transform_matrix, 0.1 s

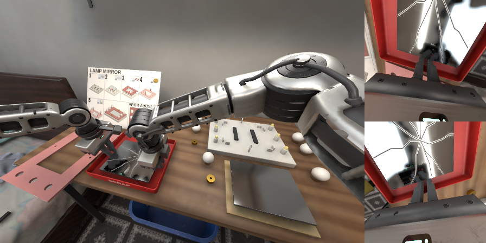R 391 115 799, 19 -4 -98, 97 -14 20, 11. L 421 323 801, 19 -2 -98, -97 15 -19, 10. Base. Head 6 36. Camera 128 9 1178, 81 8 -58, 10 -99 0
right matrix: 0.142 0.971 0.193 0.391 0.990 -0.137 -0.039 0.115 -0.012 0.196 -0.980 0.799; gripper: 0.011
left matrix: -0.147 -0.970 0.192 0.421 -0.989 0.145 -0.022 0.323 -0.006 -0.194 -0.981 0.801; gripper: 0.010
base: 0.000 0.000 0.000
head: 0.100 0.620

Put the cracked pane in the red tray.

right matrix: 0.130 0.971 0.199 0.390 0.991 -0.133 -0.003 0.125 0.024 0.198 -0.980 0.792; gripper: 0.010
left matrix: -0.164 -0.967 0.194 0.419 -0.986 0.157 -0.052 0.313 0.019 -0.200 -0.980 0.792
